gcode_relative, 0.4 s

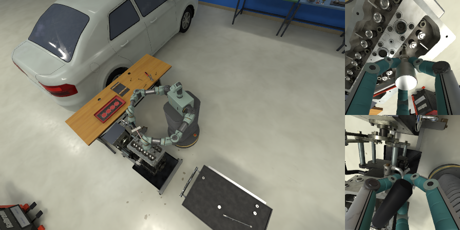R 615 -220 965, 24 3 -97, -97 9 -24, 5, tips 0 -11 147, 9 5 147, -10 5 147. L 648 189 996, 17 5 -98, 10 99 7, 15, tips 0 21 146, 12 -5 145, -12 -6 145. Base. Camera 616 779 2515, -25 -43 -87, -78 62 -9

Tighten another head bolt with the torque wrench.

T1 G91 G1 X11.3 Y-1.3 Z1.6 A-0.6 B-0.2 C1.7 S2.4
T1 M100 (thumb) 0.0 0.9 0.0
T1 M100 (middle) 1.0 -0.2 -0.1
T2 G91 G1 X0.2 Y0.4 Z0.7 A-0.3 B0.1 C1.7 S25.8
